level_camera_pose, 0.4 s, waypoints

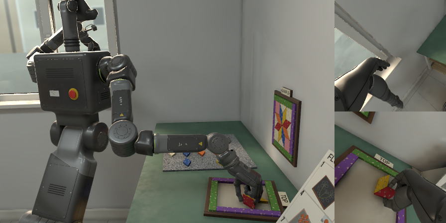R 251 504 807, 1 100 0, 93 -1 -36, 19, tips 15 22 124, 15 69 125, 7 44 71, -10 41 63, -21 40 57. L -429 48 1608, 0 100 0, -39 0 -92, 96, tips 15 12 123, 21 -106 124, 4 -106 125, -13 -107 122, -28 -104 102. Base. Camera 527, -1 23 97, 100 4 0
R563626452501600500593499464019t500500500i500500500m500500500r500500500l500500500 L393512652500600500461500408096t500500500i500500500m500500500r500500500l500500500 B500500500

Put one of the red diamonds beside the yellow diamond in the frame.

R563626452500600499594500465020t500499500i500501500l500499501
